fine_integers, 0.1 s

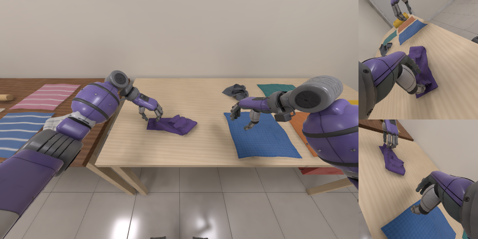R 481 -240 933, 0 1 -100, 86 50 1, 44, tips 15 17 124, 21 76 126, 4 76 126, -13 77 122. L 573 137 851, 0 0 -100, 0 100 0, 37, tips 15 -20 124, 21 -72 125, 4 -73 125, -13 -73 121. Base. Head 0 48. Camera 172 0 1290, 67 0 -74, 0 -100 0
48052,-23954,93344,15634,27240,114,4414,1479,1722,12413,2150,7629,12553,351,7644,12564,-1258,7682,12199,57267,13735,85113,36,-31410,16,3729,1499,-2049,12423,2082,-7248,12543,390,-7307,12530,-1273,-7311,12145,0,0,0,18,8372

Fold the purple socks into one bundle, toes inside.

48039,-23916,93325,15632,27242,113,4435,1499,1774,12414,2143,7558,12551,357,7564,12557,-1252,7617,12200,57266,13819,83901,44,-31407,13,3348,1491,-2255,12422,2084,-7107,12544,389,-7197,12532,-1275,-7297,12147,8,1,0,20,8370
